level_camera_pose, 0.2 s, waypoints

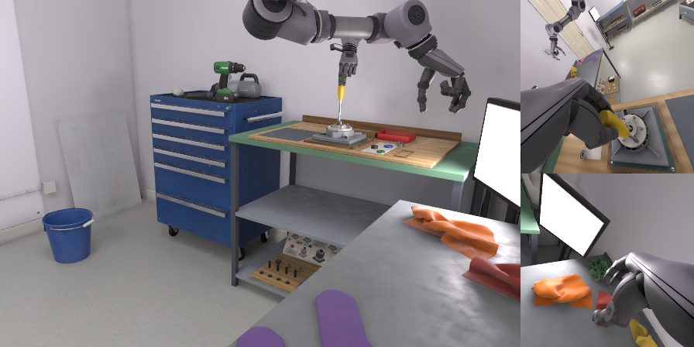R 435 124 1002, 0 100 0, 100 0 -4, 57, tips 15 11 124, 24 83 126, 5 83 125, -11 40 66, -27 37 60. L 366 130 1869, -6 100 -1, 21 2 98, 21, tips 15 -25 124, 22 -61 126, 5 -61 125, -12 -43 55, -28 -40 51. Base. Camera 1243, 0 29 96, 100 -1 0
R609531500500600500600500496057t500500500i500500500m500500500r500500500l500500500 L591533717494600499521502598021t500500500i500500500m500500500r500500500l500500500 B500500500

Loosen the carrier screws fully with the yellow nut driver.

Rr501500500 L592533717495600499521502598006t504462484i499517494m500523486
